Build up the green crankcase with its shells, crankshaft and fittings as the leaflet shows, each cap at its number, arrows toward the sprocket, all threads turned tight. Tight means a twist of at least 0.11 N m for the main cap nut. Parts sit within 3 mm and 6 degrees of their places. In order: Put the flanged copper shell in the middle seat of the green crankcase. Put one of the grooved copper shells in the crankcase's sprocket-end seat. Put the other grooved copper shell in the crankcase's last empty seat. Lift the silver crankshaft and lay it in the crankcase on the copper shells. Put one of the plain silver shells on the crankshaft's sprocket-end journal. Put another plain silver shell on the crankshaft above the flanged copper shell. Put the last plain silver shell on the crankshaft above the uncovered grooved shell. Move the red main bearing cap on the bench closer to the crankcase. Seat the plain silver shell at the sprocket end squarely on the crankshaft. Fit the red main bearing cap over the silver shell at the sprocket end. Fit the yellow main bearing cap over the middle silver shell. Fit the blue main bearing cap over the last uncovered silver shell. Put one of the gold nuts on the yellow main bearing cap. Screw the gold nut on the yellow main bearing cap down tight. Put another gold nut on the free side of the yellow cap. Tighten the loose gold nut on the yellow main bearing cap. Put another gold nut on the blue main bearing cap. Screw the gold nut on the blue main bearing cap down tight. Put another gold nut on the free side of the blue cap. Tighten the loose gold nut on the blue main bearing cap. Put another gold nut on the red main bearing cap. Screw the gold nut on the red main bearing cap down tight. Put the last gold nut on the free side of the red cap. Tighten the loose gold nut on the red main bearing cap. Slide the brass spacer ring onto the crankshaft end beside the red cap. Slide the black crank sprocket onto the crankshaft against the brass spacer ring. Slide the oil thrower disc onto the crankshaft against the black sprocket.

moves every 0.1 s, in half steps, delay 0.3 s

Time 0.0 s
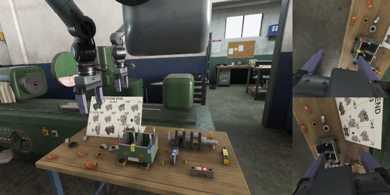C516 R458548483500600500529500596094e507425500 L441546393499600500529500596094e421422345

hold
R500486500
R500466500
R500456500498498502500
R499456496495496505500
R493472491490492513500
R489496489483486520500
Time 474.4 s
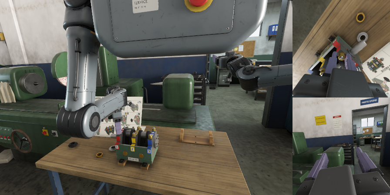C516 R601505464512481597598490486080e643510343 L455597437500600500462500593025e447539350

L500500500502392500500
L502502500500392502500
L498504502500394502500e486500516
L498502502500430500500
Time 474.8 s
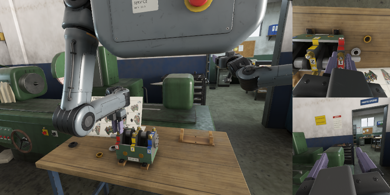C516 R601505464512481597599490486080e643510343 L455597437500600500406500534025e442540355

L502502498500474500500
hold
L500500500500500500500
L500500500500500500475
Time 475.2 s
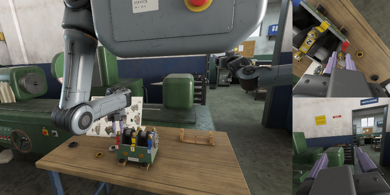C516 R601505464512481597598490486080e643509343 L455598437500600500404500472025e439540358

hold
hold
hold
hold
hold
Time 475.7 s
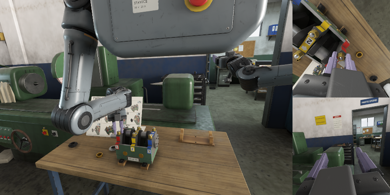C516 R601505464512481597599490486080e643509343 L455598437500600500404500472020e439540358

L500500500500504500500
L500500500500538500500
L500500500498580500500
L500500500498600500500
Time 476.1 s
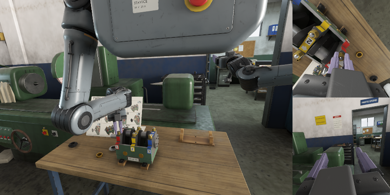C516 R601505464512481597599490486080e643509343 L455598437500600500404500472016e439540358

L500500500498604498500
L502500500498606498500
L502500500500606500500
L502500498500606498500
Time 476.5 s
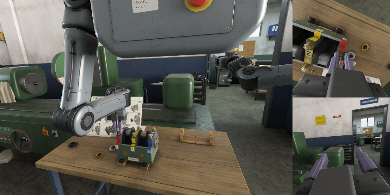C516 R601505464512481597599490486080e643509343 L455598437500600500402500522016e442540355

L502500498498606498500
L502500498498606500500
L502500498498606498500
L502500498496606497500
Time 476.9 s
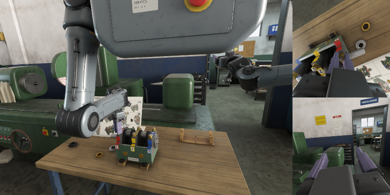C516 R601505464512481597599490486080e643509343 L455598437500600500458500591016e448539349

L502500498498606500500
L503500496498606500500
L503500496498606500500
L503500496496606499500
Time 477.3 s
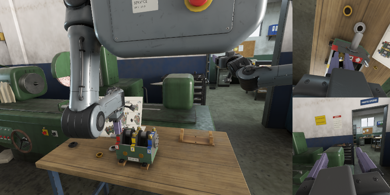C516 R601505464512481597599490486080e643509343 L455598437500600500528500596016e452539347

L503500496496606499500
L503500496498606500500
L501500496498604500500
L501500496496606499500
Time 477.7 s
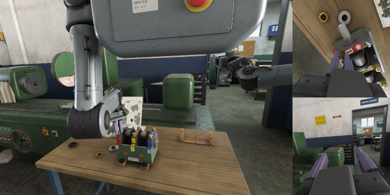C516 R601505464512481597599490486080e643509343 L455598437500600500593500536016e457539346

L501500496496602499500e527504512
L501500496498568500500
L501500496498526500500
hold
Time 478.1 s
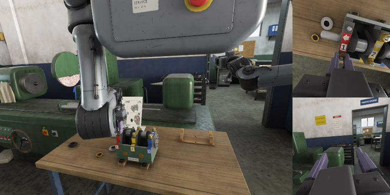C516 R601505464512481597599490486080e643510343 L455598437500600500590500457016e462539347

hold
L501500496498498500510
L501500496498498500509
L501498496
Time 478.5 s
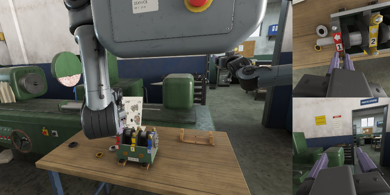C516 R601504464512481597599490486080e643510343 L455598437500600500579500438016e463539348

hold
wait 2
L498500502500482500500
L500498500500440502500
L500496500500404502500
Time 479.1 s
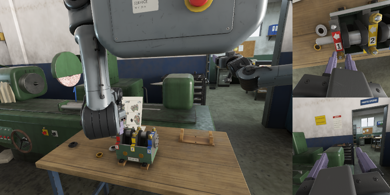C516 R601505464512481597599490486080e643510343 L455598437500600500579500439025e464539348

L498496500502392500500
L500498500502392500500
L500500500500392500500
L500500500500392500500
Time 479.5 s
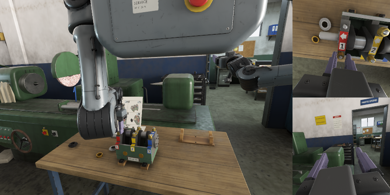C516 R601505464512481597599490486080e643510343 L455597437500600499599500486025e460539346

L500500500502392500500
L500500500502392502500
L500500500500392502500
L500500500500392500500
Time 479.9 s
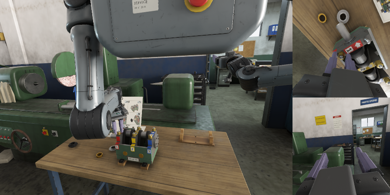C516 R601505464512481597599490486080e643510343 L455597437500600500577500564025e455539346

L500500500502392500500
L500500500502392500500e483500510
L500500500500392500500
L502500500500390500500
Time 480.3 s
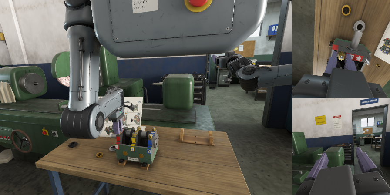C516 R601505464512481597599490486080e643510343 L455597437500600500503500600025e449539348

L500500502500392502500
L500500500500392502500
L500500500500392500500e480502516
L500502500502392500500
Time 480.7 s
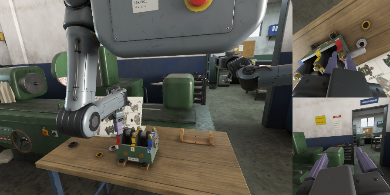C516 R601505464512481597598490486080e643509343 L455597437500600500435500576025e446539351

L500504500500392502500
L500504500500410502500
L500502500500452500500
L500500498500486500500
